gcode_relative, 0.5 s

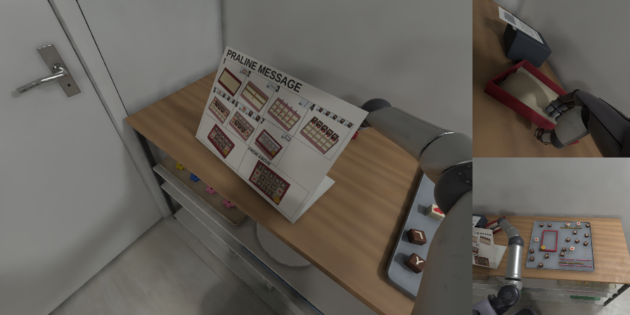R 694 -321 825, 10 12 -99, 97 -21 7, 31, tips 13 18 104, 18 61 105, 3 61 105, -10 61 102. Base. Head 1 48. Camera 130 -1 1321, 67 1 -74, 1 -100 0

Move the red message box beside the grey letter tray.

G91 G1 X-3.2 Y13.1 Z-0.2 A-5.9 B0.9 C11.1 S30.8
